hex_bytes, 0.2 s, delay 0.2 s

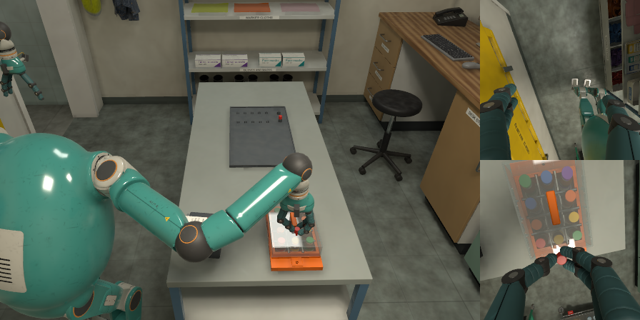R 159 786 715, 9 99 7, 99 -8 -12, 5, tips 0 -12 145, 12 8 146, -12 11 147. L -825 646 1266, 0 100 0, 96 0 -27, 126, tips 0 75 145, 12 -74 147, -12 -74 147. Base. Camera 1772, 0 61 80, 100 0 0

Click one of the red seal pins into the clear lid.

7D48008937FE7EE816FFF800800800800800800800800800800800800800800800000800800800800800800800800800800800800
